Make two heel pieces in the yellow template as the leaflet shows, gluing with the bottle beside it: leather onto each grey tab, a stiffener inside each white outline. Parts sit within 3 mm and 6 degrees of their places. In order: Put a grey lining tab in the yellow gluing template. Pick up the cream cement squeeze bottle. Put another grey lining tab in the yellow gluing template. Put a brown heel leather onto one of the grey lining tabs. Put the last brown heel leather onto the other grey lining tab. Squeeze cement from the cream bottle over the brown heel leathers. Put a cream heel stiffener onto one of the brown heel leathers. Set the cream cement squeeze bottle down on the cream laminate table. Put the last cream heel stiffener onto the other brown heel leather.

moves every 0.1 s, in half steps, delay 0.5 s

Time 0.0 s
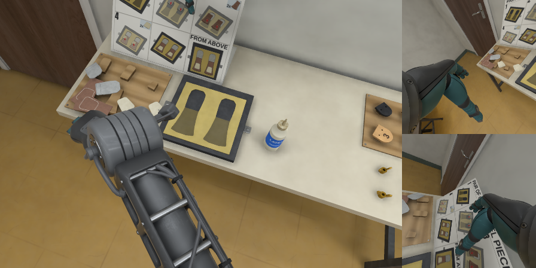C562 R490631427500600500439500580096t515488623i521606624m504606625r487607622e596577403 L461628311500600501578501438096t515512623i521394624m504394625r487393622e529581218

hold
R506502496497498501500 L503500493498502499500
R514506486496498505500 L509502482494504500500
R531512471490494509500 L521506463485508500500
R548518455483490515500 L534514441477512499500
R563526443477488519500 L546522423470516499500
R570536433474490522500 L549530414469518496500
R570542431473492524500 L550536412467522496500
R571544429473492524500 L551542410468522494500
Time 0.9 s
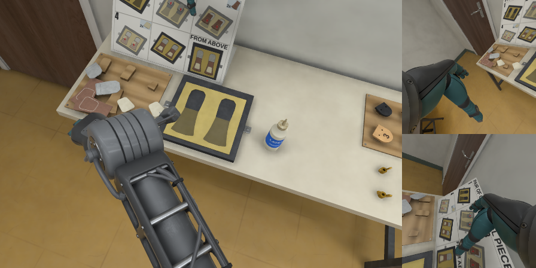C562 R492632425497600497438500578096t515488623i521606624m504606625r487607622e601577402 L463628307500600497577498436096t515512623i521394624m504394625r487393622e529580215

R575546431471494523500 L551544410469524492500
R575546431471496525500 L551546410472524489500
R572548432473498526500 L548544412472526489500
R570548431474500526500 L551544410473526487500
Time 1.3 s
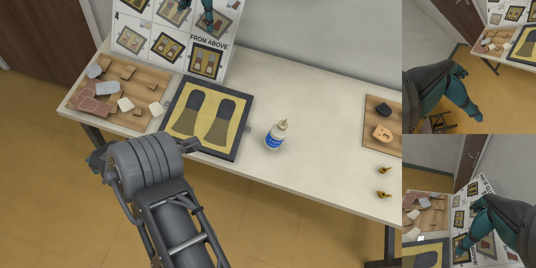C562 R505639412484597480432503573096t515488623i521606624m504606625r487607622e620576400 L472634290500597476568483429096t515512623i521394624m504394625r487393622e531576204

R571548429474502526500 L549544410475526486500
R574546428472502528500 L550544408476526484500
R571542429474504526500 L550546408479528483500
R569536435476506527500 L551546410480528481500
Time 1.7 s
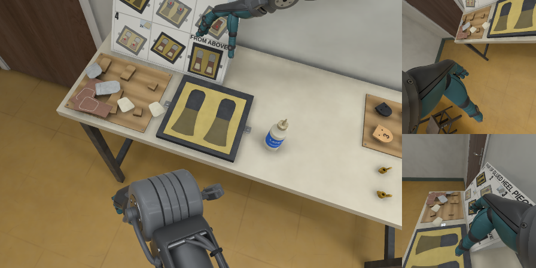C562 R519647397469587462429505570096t515488623i521606624m504606625r487607622e637572394 L482642272500590457554464424096t515512623i521394624m504394625r487393622e533571194

R556528440480506522500 L551544409482528480500
R543520457486504518500 L550542408485528479500
R525510475491502512500 L550544408487530478500
L550544408487530478500
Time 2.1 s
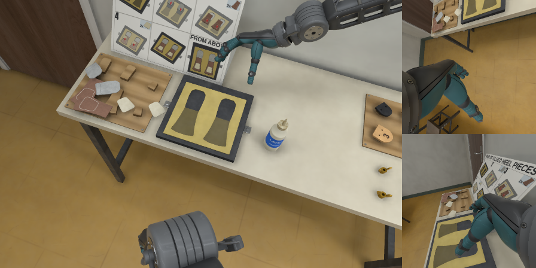C562 R533656383454572448429505570096t515488623i521606624m504606625r487607622e646569389 L493651253499582443534447423096t515512623i521394624m504394625r487393622e534564185

R501500496 L549538410489528478500
L548532412492528477500
L542524422493524480500
L532518442495518485500
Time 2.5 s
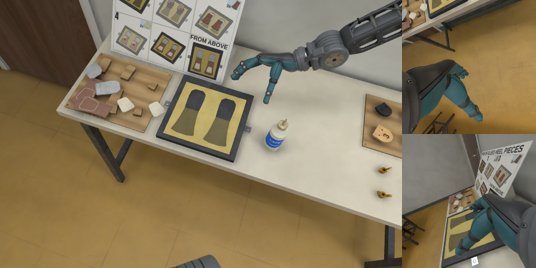C562 R542660373444560443430503572096t515488623i521606624m504606625r487607622e649568385 L503659234498576435510435425096t515512623i521394624m504394625r487393622e535558179

L519510469497510490500
R499500502 L509504484
hold
L500500500500500500500
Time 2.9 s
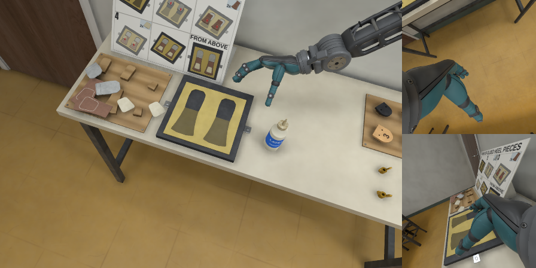C562 R543660373444559442430503571096t515488623i521606624m504606625r487607622e649568385 L513666217496572430486431429096t515512623i521394624m504394625r487393622e536553175

hold
hold
hold
B501500498
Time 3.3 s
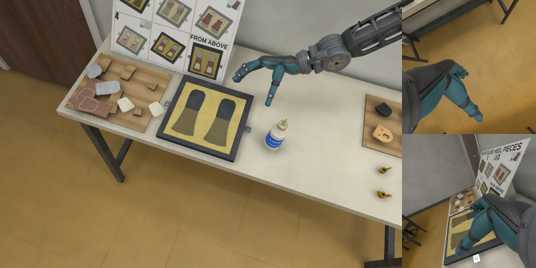C562 R543660373444559442430503571096t515488623i521606624m504606625r487607622e649568385 L515667212496571430480430431096t515512623i521394624m504394625r487393622e536552175

B502500493
B504500486
B506500479
B508500472
B510500465
B513501458
B516502451
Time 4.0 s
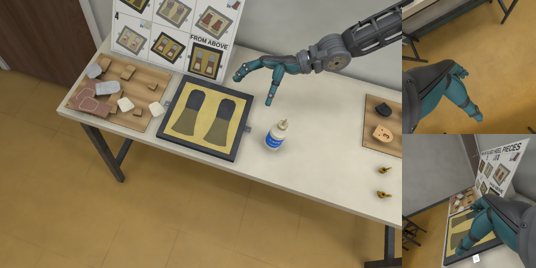C562 R543660374443559443431503572096t515488623i521606624m504606625r487607622e650568384 L514667213495571430479430431096t515512623i521394624m504394625r487393622e533552176

B518502445
B520502439
B522504434
B524506429
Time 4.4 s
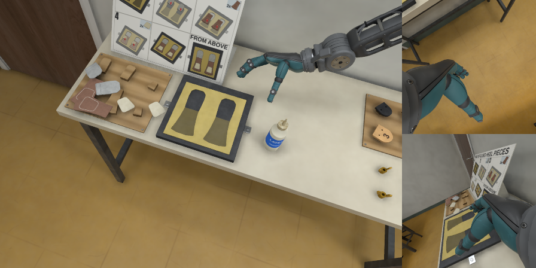C562 R547660379439559448437503578096t515488623i521606624m504606625r487607622e654568380 L504667221489571430473430433096t515512623i521394624m504394625r487393622e519552183

B526508425
B528509421
B529511417
B530514414
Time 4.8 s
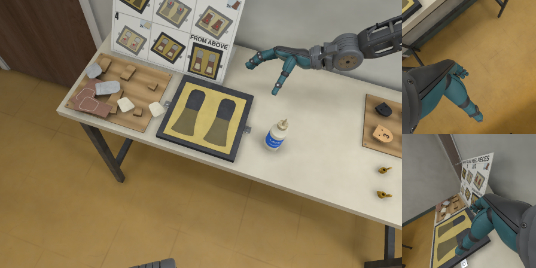C562 R553660386431559458450503587096t515488623i521606624m504606625r487607622e660568370 L486667237479571433463431438096t515512623i521394624m504394625r487393622e494552198

B530517411
B530519410
B530520408
B529523408
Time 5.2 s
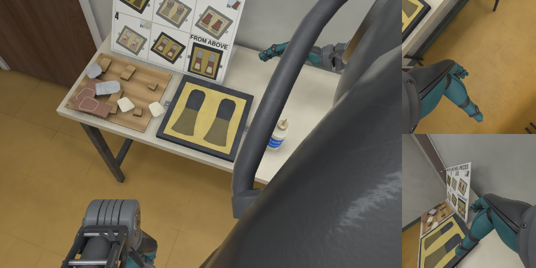C562 R560660392425559471467504594096t515488623i521606624m504606625r487607622e662568359 L468667258467571438452430446096t515512623i521394624m504394625r487393622e471552215

B527525408
B524526409
B522527409
B520528411
